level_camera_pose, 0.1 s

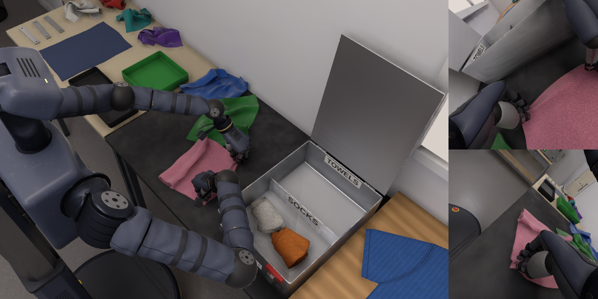R -88 1244 757, 0 100 1, -69 0 72, 1, tips 14 36 126, 20 52 126, 3 52 126, -13 47 122, -28 49 109. L 31 1243 913, 0 100 0, -83 0 56, 0, tips 14 -37 125, 20 -53 126, 5 -52 126, -12 -47 122, -28 -49 109. Base. Camera 2062, -1 79 61, 100 1 0
R478811439500600501431500572001t500500500i500500500m500500500r500500500l500500500 L508811478500600500417500556000t500500500i500500500m500500500r500500500l500500500 B500500500

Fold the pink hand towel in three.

R478808439500600500432500573000t506536483i499480491m502490495 L507808479500600500418500557000t504466483i499521491m500510494r500499500
